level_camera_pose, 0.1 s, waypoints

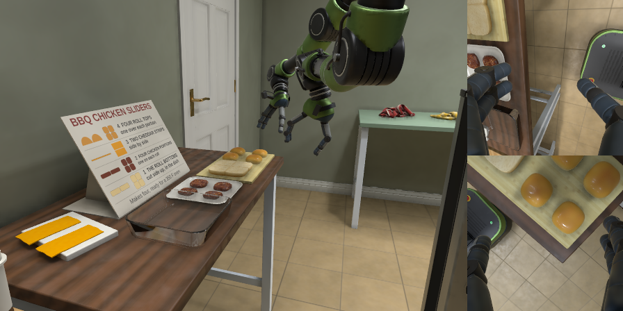R 152 258 1331, -30 93 -20, -44 5 89, 126, tips 0 -75 146, 12 74 147, -12 74 147. L 212 240 977, -32 94 14, 86 35 -38, 77, tips 0 47 146, 12 -47 147, -12 -47 147. Base. Camera 401, 0 27 96, 100 0 0
R538564583470593480456505589126t500500500i500500500m500500500 L553560494468594514586535462077t500500500i500500500m500500500 B500500500

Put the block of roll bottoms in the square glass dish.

R537565584470593479455505589126 L552560495468594514586535462077i500499500m500499500 B566453518
